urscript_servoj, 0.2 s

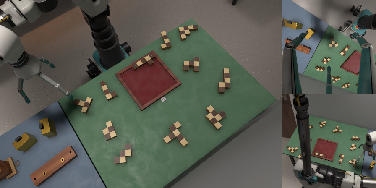R joints 75 84 -40 117 -79 116 125, 363 -379 233, 0 0 -100, 0 100 0, 175, tips 0 -96 200, 83 48 200, -83 48 200. Torso joints 259. Base. Camera 877 -243 961, -35 17 -92, 57 82 -7
servoj([1.3107, 1.4670, -0.7039, 2.0481, -1.3738, 2.0229, 2.1792])
rq_move(0)
set_thumb([0.000, -0.096, 0.200])
set_index([0.083, 0.048, 0.200])
set_middle([-0.083, 0.048, 0.200])
set_torso([0.259])
set_base([0.000, 0.000, 0.0000])

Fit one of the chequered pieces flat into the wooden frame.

servoj([1.3099, 1.4652, -0.7042, 2.0476, -1.3741, 2.0223, 2.1759])
